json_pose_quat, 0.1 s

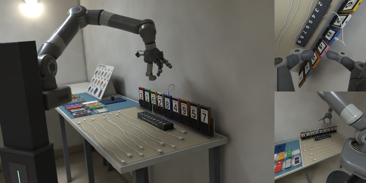R 523 -393 282, 27 -1 -96, 96 -9 27, 28, tips 0 -27 158, 30 125 157, 0 24 160, -30 125 157. Base. Camera -991 -1081 537, 86 47 -19, 46 -88 -7
{"arm": {"position": [0.523, -0.393, 0.282], "rotation": [0.097, 0.730, 0.669, 0.097], "gripper": 0.028, "thumb": [0.000, -0.027, 0.158], "index": [0.030, 0.125, 0.157], "middle": [0.000, 0.024, 0.160], "ring": [-0.030, 0.125, 0.157]}, "base": [0.000, 0.000, 0.000]}

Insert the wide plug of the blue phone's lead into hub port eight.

{"arm": {"position": [0.514, -0.396, 0.276], "rotation": [0.115, 0.783, 0.595, 0.139], "gripper": 0.029, "thumb": [0.000, -0.028, 0.158]}}
